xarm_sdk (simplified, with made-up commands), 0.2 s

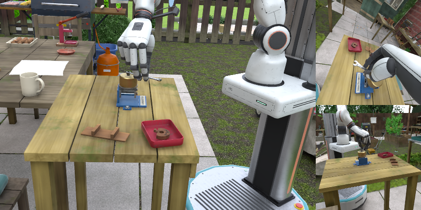R 569 -124 121, -6 9 -99, 78 63 1, 6, tips 22 52 177, 34 81 177, 8 79 178, -14 61 79, -31 59 73. Base. Camera 1139 784 477, -53 -75 -40, -83 55 6
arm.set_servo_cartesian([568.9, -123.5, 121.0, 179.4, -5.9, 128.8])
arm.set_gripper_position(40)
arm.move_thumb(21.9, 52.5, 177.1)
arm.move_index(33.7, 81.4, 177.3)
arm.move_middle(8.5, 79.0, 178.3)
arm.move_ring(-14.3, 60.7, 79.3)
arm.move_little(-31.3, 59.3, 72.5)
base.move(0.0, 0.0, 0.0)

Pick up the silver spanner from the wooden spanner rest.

arm.set_servo_cartesian([566.1, -125.7, 120.8, 176.7, -5.4, 131.4])
arm.set_gripper_position(0)
arm.move_thumb(22.9, 61.7, 174.6)
arm.move_index(32.5, 77.8, 176.1)
arm.move_middle(8.8, 74.8, 176.3)
arm.move_ring(-14.8, 60.5, 79.2)
arm.move_little(-30.3, 58.3, 73.2)
base.move(0.0, -0.1, 0.0)
